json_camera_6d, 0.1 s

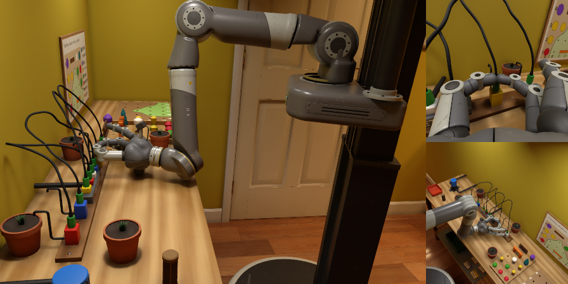R -349 10 1048, -98 -18 13, 18 -33 92, 0, tips 0 -12 159, 30 95 176, 0 8 162, -30 95 176. Camera 481, 6 -93 -35
{"arm": {"position": [-0.349, 0.010, 1.048], "rotation": [0.122, -0.926, -0.358, 0.184, -0.333, 0.925], "gripper": 0.000, "thumb": [0.000, -0.012, 0.159], "index": [0.030, 0.095, 0.176], "middle": [0.000, 0.008, 0.162], "ring": [-0.030, 0.095, 0.176]}}

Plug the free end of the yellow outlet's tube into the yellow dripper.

{"arm": {"position": [-0.347, 0.010, 1.048], "rotation": [0.119, -0.926, -0.357, 0.184, -0.333, 0.925], "gripper": 0.000, "thumb": [0.000, -0.006, 0.153], "index": [0.030, 0.108, 0.169], "middle": [0.000, -0.006, 0.149], "ring": [-0.030, 0.108, 0.169]}}
